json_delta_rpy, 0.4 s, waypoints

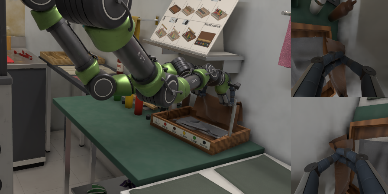R 860 46 150, 63 -2 -78, -75 -27 -60, 0, tips 0 -7 141, 12 1 144, -12 3 144. L 825 196 151, 59 22 -78, 80 1 60, 0, tips 0 11 142, 12 1 143, -12 1 145. Base. Camera -189 -855 532, 53 80 -28, 84 -53 10

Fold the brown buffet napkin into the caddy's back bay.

{"right": {"position": {"x": -19.5, "y": -6.4, "z": -10.4}, "rotation": {"roll": 0.3, "pitch": -0.3, "yaw": -0.5}, "thumb": {"thumb_x": 0.0, "thumb_y": 13.1, "thumb_z": -6.5}, "index": {"index_x": 0.0, "index_y": -13.1, "index_z": -7.2}, "middle": {"middle_x": 0.0, "middle_y": -10.5, "middle_z": -5.5}}, "left": {"position": {"x": -16.7, "y": -3.1, "z": -11.0}, "thumb": {"thumb_x": 0.0, "thumb_y": -15.0, "thumb_z": -7.4}, "index": {"index_x": 0.0, "index_y": 9.0, "index_z": -5.0}, "middle": {"middle_x": 0.0, "middle_y": 16.1, "middle_z": -8.7}}}
